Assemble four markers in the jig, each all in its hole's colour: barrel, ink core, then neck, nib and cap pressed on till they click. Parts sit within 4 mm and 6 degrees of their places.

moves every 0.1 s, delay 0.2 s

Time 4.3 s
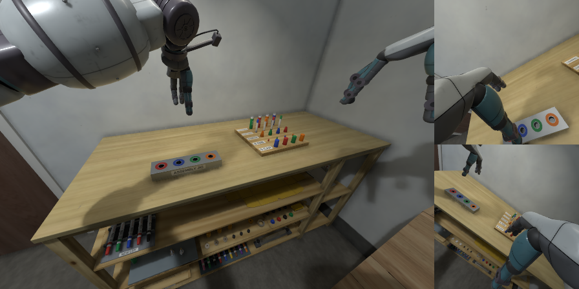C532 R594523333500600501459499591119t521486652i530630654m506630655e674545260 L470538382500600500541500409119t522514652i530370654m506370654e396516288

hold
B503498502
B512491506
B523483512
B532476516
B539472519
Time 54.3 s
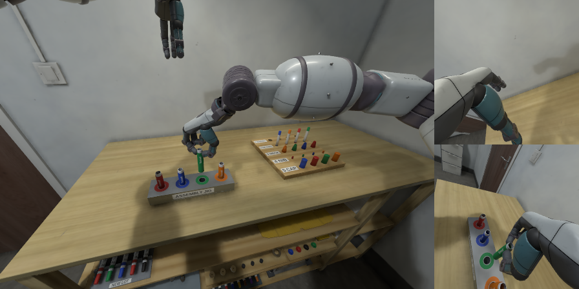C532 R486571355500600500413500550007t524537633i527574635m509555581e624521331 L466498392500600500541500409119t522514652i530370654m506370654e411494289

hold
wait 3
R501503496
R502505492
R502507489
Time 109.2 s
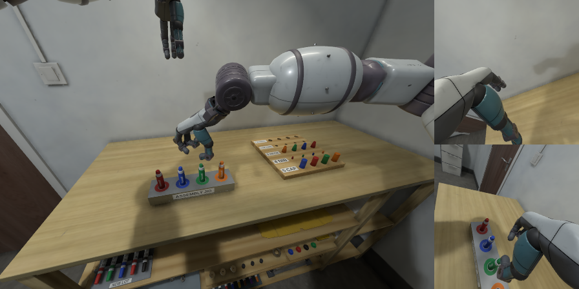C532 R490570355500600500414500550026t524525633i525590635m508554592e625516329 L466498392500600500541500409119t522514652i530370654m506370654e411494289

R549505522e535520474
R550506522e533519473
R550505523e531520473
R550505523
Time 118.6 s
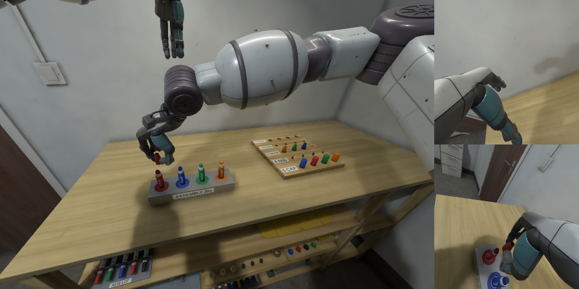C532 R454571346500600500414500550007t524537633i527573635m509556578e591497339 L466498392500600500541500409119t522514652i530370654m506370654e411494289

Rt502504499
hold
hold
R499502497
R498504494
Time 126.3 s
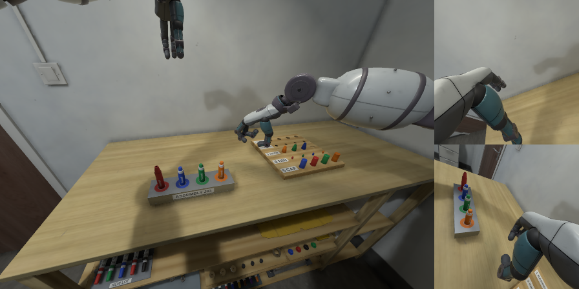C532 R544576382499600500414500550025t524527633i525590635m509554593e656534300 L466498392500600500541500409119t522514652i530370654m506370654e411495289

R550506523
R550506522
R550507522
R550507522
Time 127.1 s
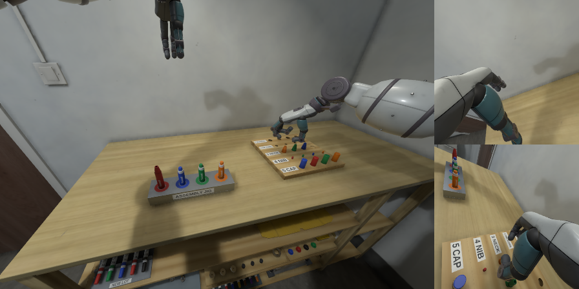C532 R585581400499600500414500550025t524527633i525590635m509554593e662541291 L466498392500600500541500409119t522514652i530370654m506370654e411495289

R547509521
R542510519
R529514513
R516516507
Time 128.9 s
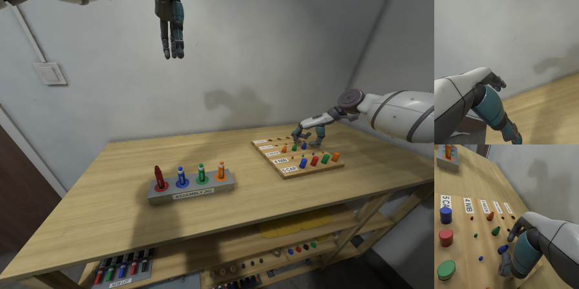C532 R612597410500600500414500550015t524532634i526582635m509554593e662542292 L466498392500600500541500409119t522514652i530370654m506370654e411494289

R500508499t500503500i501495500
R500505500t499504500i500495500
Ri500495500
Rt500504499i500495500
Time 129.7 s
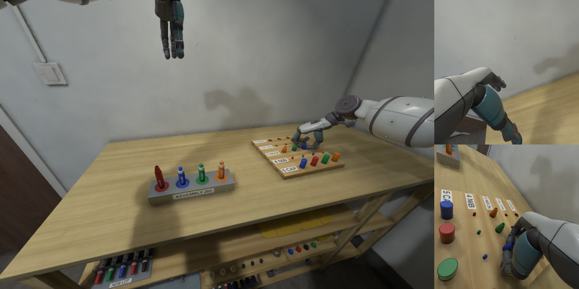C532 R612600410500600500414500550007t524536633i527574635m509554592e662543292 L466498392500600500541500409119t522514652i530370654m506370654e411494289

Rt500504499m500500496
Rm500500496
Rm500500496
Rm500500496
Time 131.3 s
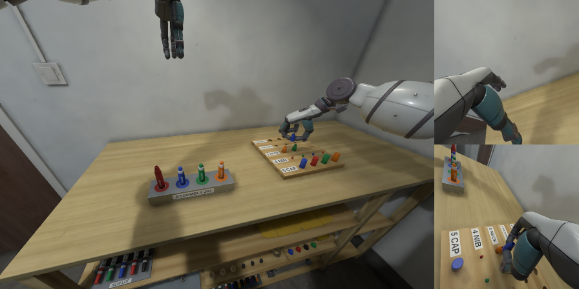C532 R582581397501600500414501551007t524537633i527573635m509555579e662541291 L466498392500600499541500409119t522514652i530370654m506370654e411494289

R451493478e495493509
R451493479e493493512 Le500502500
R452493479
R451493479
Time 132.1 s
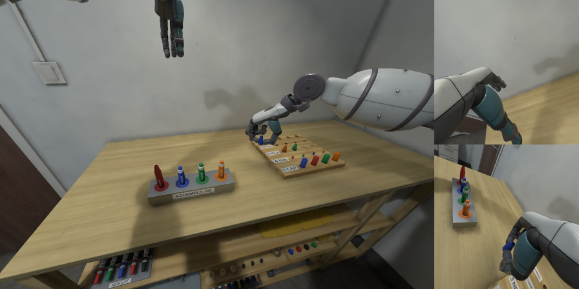C532 R540574379501600500414501551007t524537633i527573635m509555579e654530303 L466497392500600499541500409119t522514652i530370654m506370654e411494289

R451493479
R451493478
R451493478
R451493479e470478524
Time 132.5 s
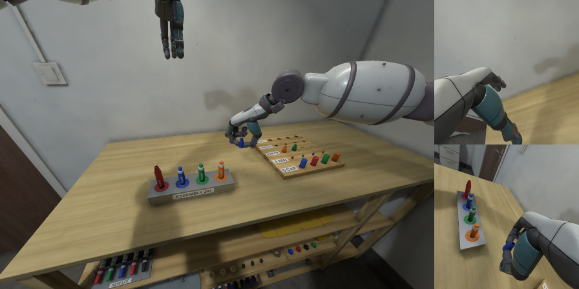C532 R518572370501600500414501551007t524537633i527573635m509555579e644521313 L466498392500600499541500409119t522514652i530370654m506370654e411494289

R451493479e468479524
R452493479e465478523
R452493479e462477522
R452494479e460478521
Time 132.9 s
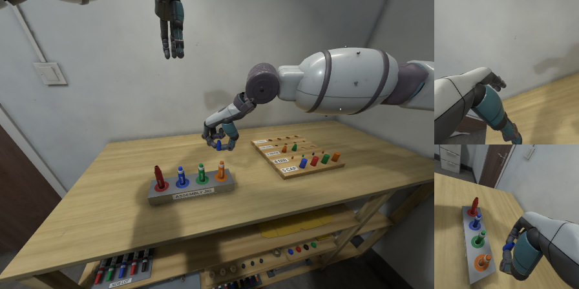C532 R497569361501600500414501551007t524537633i527573635m509555579e629511324 L466498392500600499542500409119t522514652i530370654m506370654e411494289

R455496480
R461500483
R474506488
R487512494
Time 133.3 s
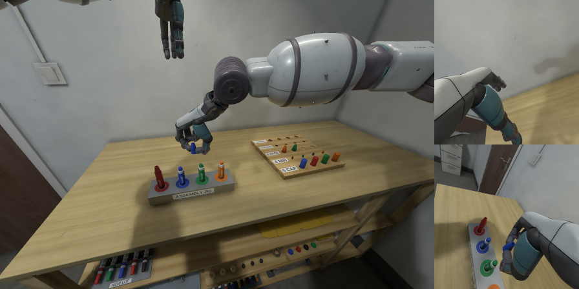C532 R477567352501600500414501550007t524537633i527573635m509555579e612502332 L466498392500600499542500409119t522514652i530370654m506370654e411494289

R496511498
R499507500
R500503500
hold
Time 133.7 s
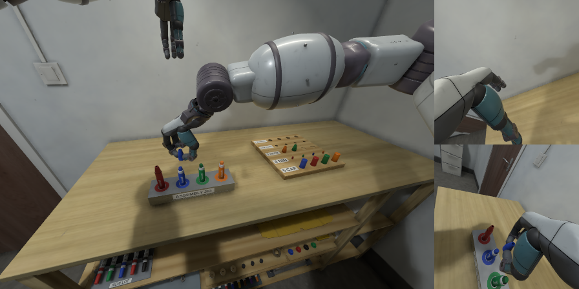C532 R471571350500600500414500550007t524537633i527573635m509555579e608501334 L466498392500600500541500409119t522514652i530370654m506370654e411494289

hold
hold
hold
L500500500
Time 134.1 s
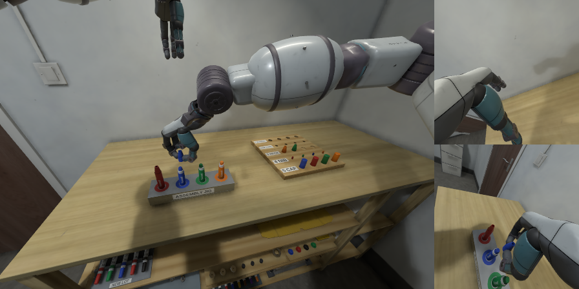C532 R471572350500600500414500550007t524537633i527573635m509555579e609501334 L466498392500600500541500409119t522514652i530370654m506370654e411495289

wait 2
R499502497
R498504494
R498506492
R498507492
R499507494
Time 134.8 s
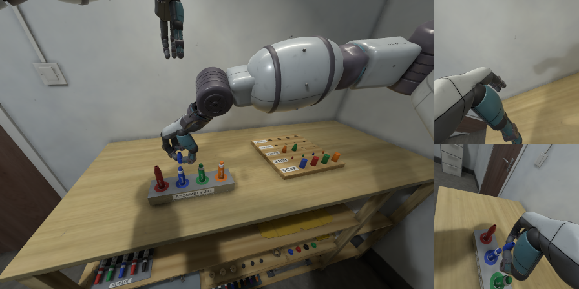C532 R470573347500600500414500550007t524537633i527573635m509555579e608501334 L466498392500600500541500409119t522514652i530370654m506370654e411495289

R499506497e500504502
R500506499e500505502
R500507500e500505502
R500507500
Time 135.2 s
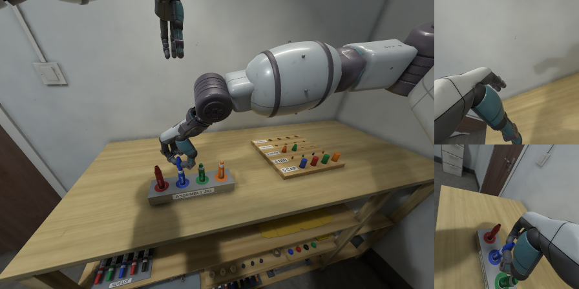C532 R470576346500600500414500550007t524537633i527573635m509555579e607503335 L466498392500600500541500409119t522514652i530370654m506370654e411494289

R500508500
R500507500
R500506500
R501504500
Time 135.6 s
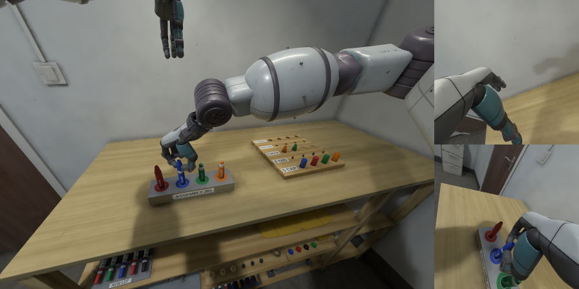C532 R470579346500600500414500550007t524537633i527573635m509555579e607504336 L466498392500600500541500409119t522514652i530370654m506370654e411494289

hold
R500500500
hold
Rt501503500
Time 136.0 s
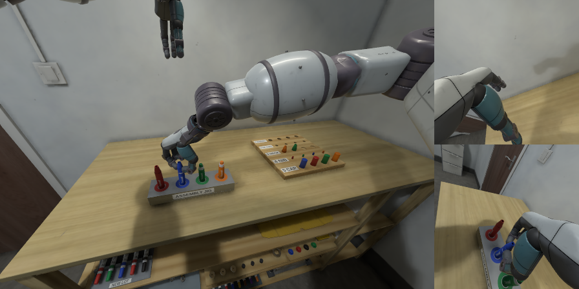C532 R470580346500600500414500550007t524537633i527573635m509555579e607504336 L466498392500600500541500409119t522514652i530370654m506370654e411494289

R500501500t500501500i500499500
R500502500t500500499i500501500
Rt500500499
Rt500499500i500501500
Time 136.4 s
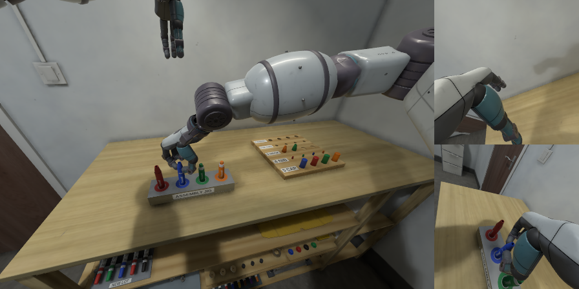C532 R470580346500600500414500550008t524536633i527574635m509555579e607504336 L466498392500600500541500409119t522514652i530370654m506370654e411494289

Rt500498500
R500499500t500496500i500503499
R500493500t500494500i499508499m500499504
R500488500t500497500i499507500m500499508
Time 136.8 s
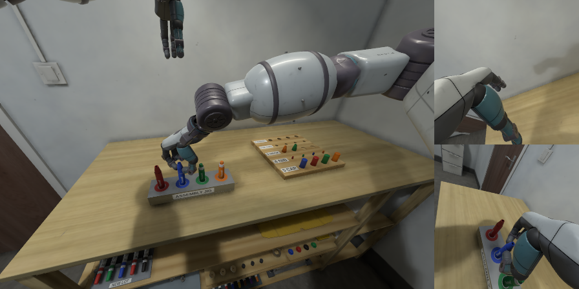C532 R470580346500600500414500550011t524534633i527576635m509555579e607504336 L466498392500600500541500409119t522514652i530370654m506370654e411494289

R500491500t500501500m500498509
Rm500500508
Rt500502500m500500506
hold
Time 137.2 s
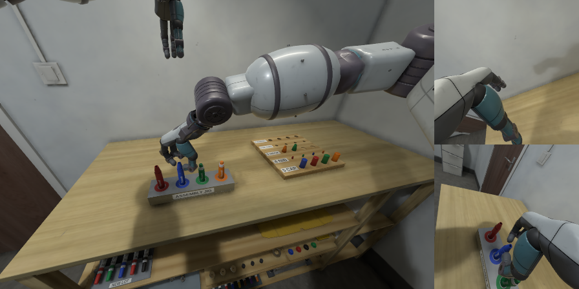C532 R470577346500600500414500550015t524532633i526582635m509553589e607503335 L466498392500600500541500409119t522514652i530370654m506370654e411494289

R500499500t500501500i500499500
R500491500t500505500i500495500
R500483500
R500483500i500495500
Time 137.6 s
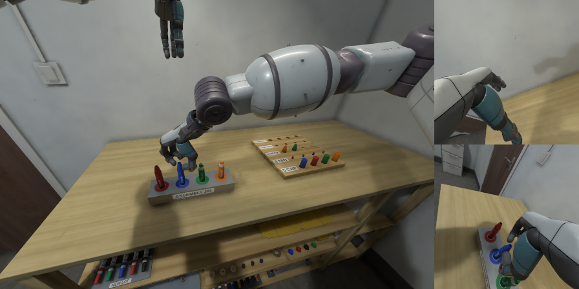C532 R470576346500600500414500550013t524534633i526581635m509554592e607502335 L466498392500600500541500409119t522514652i530370654m506370654e411494289

R500489500t500502500i500495500
R500494500i500495500
Rt500502500i500495500
Rt500503500i500495500
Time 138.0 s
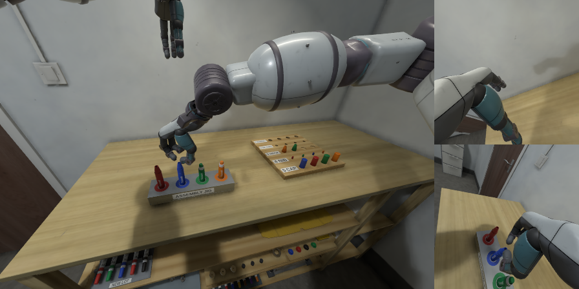C532 R470570346500600500414500550005t524539633i527573635m509554592e608500334 L466498392500600500541500409119t522514652i530370654m506370654e411494289

Rt500504500i500495500
R500502500t500504500i500495500e500504502
R500503500t500504500i500495500
R500505500t500504500i500497500
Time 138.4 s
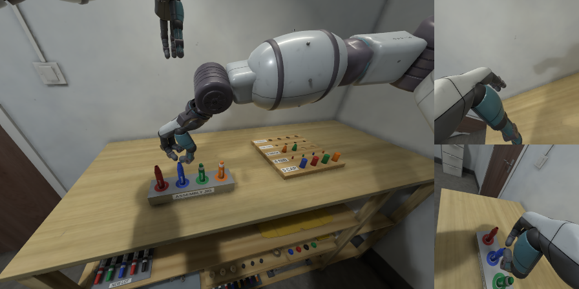C532 R470571346500600500414500550000t524542633i527568636m509554592e608500334 L466498392500600500541500409119t522514652i530370654m506370654e411494289

R500508500t500504500
R500509500t500505500
R500509500t500505500
R500510500t500500499i500499500
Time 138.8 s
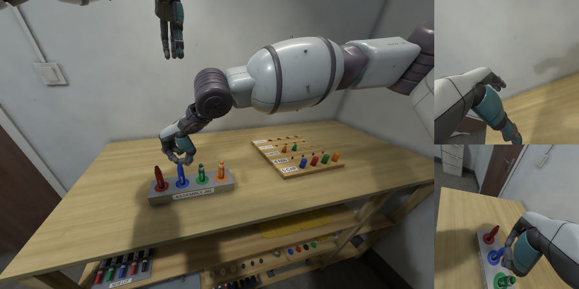C532 R470573346500600500414500550000t524547633i528565635m509554592e608502335 L466498392500600500541500409119t522514652i530370654m506370654e411495289

R500512500t501502499i501496499m500500499
R500513500t501505498i501494498m500499496
R501513501t501507498i501494498
Rm500500496
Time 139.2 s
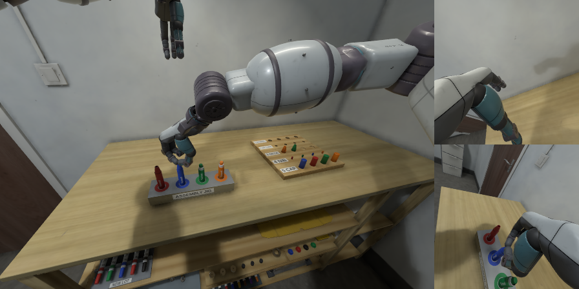C532 R470574346499600500414499550000t524547632i528564634m509554591e607502335 L466498392500600500541500409119t522514652i530370654m506370654e410495289

Rm500500496
Rm500500496
hold
R501510501t501505499m500500497
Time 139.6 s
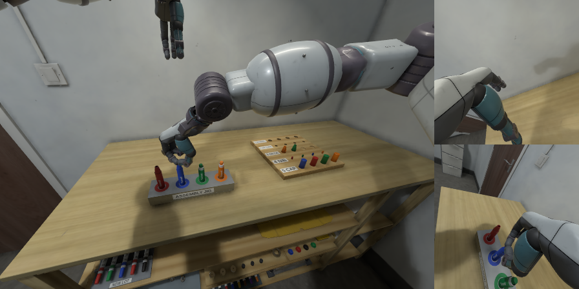C532 R470574346499600500414499550000t524548631i528563633m509553585e607502335 L466498392500600500541500409119t522514652i530370654m506370654e410495290

R501499501t501499500i499504501m499500500
R503487502t501488503i498517503m500500505e502497497
R509478505t501483500i497525502m500501508
R519476509t500482501i497521501
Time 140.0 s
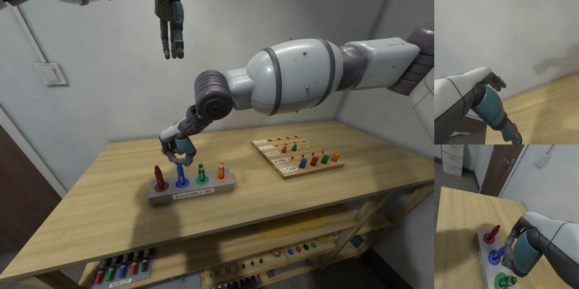C532 R471572346500600500414500551000t524545632i527569634m509553585e608501334 L466498392500600500541500409119t522514652i530370654m506370654e411494289

R533486515m500501504
R543498520e540520483
R547506524e542525481
R547508524t500499500e540526480
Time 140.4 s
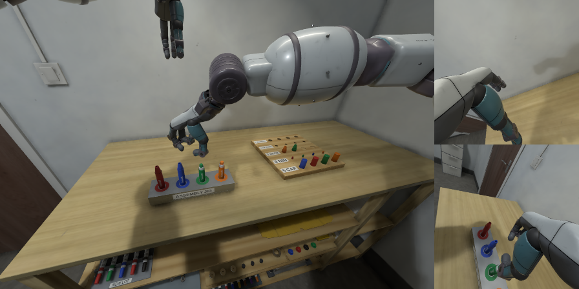C532 R483566352500600500414500550024t524527633i525590635m509554592e621505328 L466498392500600500541500409119t522514652i530370654m506370654e411495289

R547508523e537526479
R547508523
R547508523
R547508523
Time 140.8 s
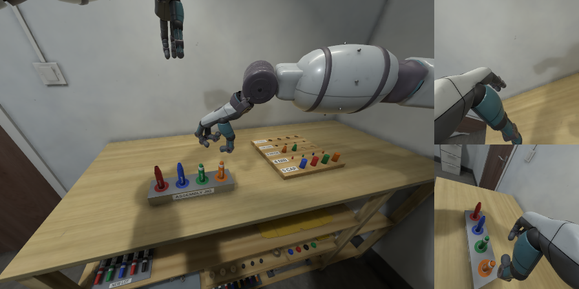C532 R507570363500600500414500550025t524527633i525590635m509554592e638516319 L466498392500600500541500409119t522514652i530370654m506370654e411495289

R547508524
R547508523
R547508523
R547508523
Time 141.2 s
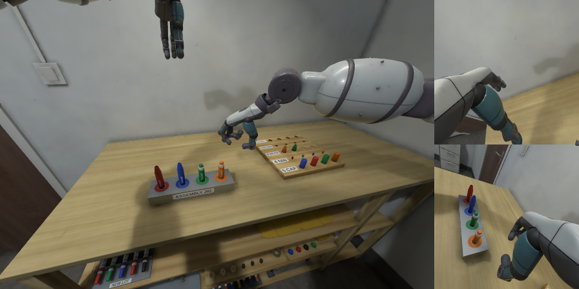C532 R525573372500600500414500550025t524527633i525590635m509554593e649526308 L466498392500600500541500409119t522514652i530370654m506370654e411495289

R547508523
R547508523
R547508524
R547508523
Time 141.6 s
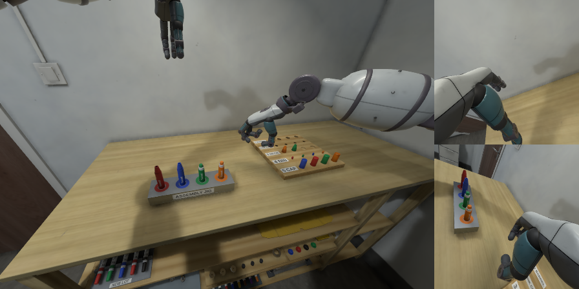C532 R545576382499600500414500550025t524527633i525590635m509554593e656533300 L466498392500600500541500409119t522514652i530370654m506370654e411495289

R547508523
R547508523
R547508523
R547508524
